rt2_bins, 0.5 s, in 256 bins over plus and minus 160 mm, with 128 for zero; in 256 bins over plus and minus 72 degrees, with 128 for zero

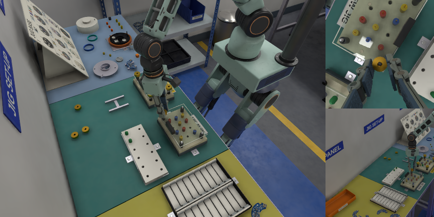R 450 52 90, -11 13 -98, 73 68 1, 25. Base. Camera 725 527 756, -32 -56 -77, -87 50 0

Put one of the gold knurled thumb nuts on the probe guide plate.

0 127 127 126 128 128 57 255 128 128 128
